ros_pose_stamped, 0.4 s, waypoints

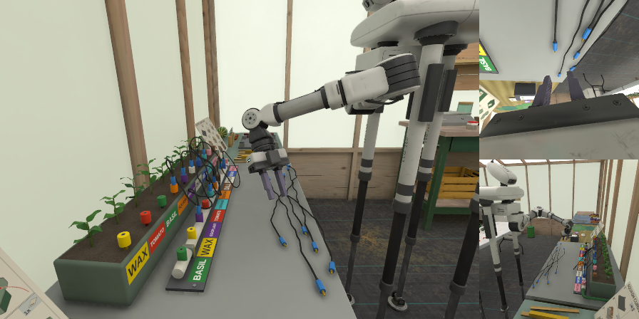R 583 375 137, -27 47 -84, -87 -50 0, 30. Base. Camera 630 975 413, 9 -96 -28, -100 -8 -2
pose: {position: {x: 0.5826, y: 0.3747, z: 0.1370}, orientation: {x: -0.829, y: 0.481, z: 0.247, w: 0.143}}
gripper: {position: 0.0304}
base: {forward: 0.0000, left: 0.0000, turn_left: 0.000}

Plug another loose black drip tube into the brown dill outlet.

pose: {position: {x: 0.5740, y: 0.3988, z: 0.0575}, orientation: {x: -0.751, y: 0.550, z: 0.295, w: 0.217}}
gripper: {position: 0.0492}
